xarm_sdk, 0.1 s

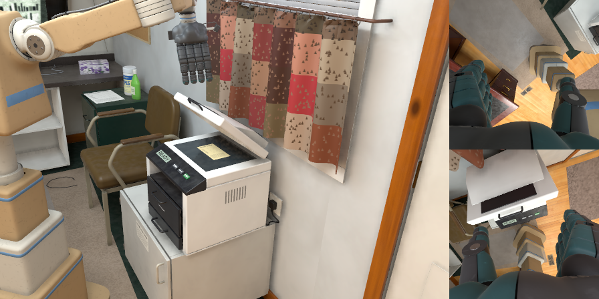R 401 -578 735, 6 -8 -99, -88 -47 -2, 156, tips 0 -96 181, 43 93 184, 14 93 184, -14 93 184, -43 93 184. L 282 336 804, 0 0 -100, 0 -100 0, 156, tips 0 97 180, 43 -93 183, 14 -93 183, -14 -93 183, -43 -93 183. Camera -1019 -1054 1093, 88 21 -42, 25 -97 3
right.set_servo_cartesian([401.0, -578.1, 735.4, -179.0, -6.0, -62.2])
right.set_gripper_position(850)
right.move_thumb(0.0, -95.9, 180.6)
right.move_index(42.7, 92.9, 183.6)
right.move_middle(14.2, 92.9, 183.6)
right.move_ring(-14.2, 92.9, 183.6)
right.move_little(-42.7, 92.9, 183.6)
left.set_servo_cartesian([282.1, 336.1, 803.9, -179.8, 0.1, 0.0])
left.set_gripper_position(850)
left.move_thumb(0.0, 96.6, 180.2)
left.move_index(42.7, -93.4, 183.4)
left.move_middle(14.2, -93.4, 183.4)
left.move_ring(-14.2, -93.4, 183.4)
left.move_little(-42.7, -93.4, 183.4)

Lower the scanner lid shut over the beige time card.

right.set_servo_cartesian([407.7, -583.3, 712.6, -182.2, -8.3, -36.8])
right.move_thumb(0.0, -95.8, 180.6)
right.move_index(42.7, 92.8, 183.7)
right.move_middle(14.2, 92.8, 183.7)
right.move_ring(-14.2, 92.8, 183.7)
right.move_little(-42.7, 92.8, 183.7)
left.set_servo_cartesian([281.8, 336.8, 803.9, -179.7, 0.1, 0.0])
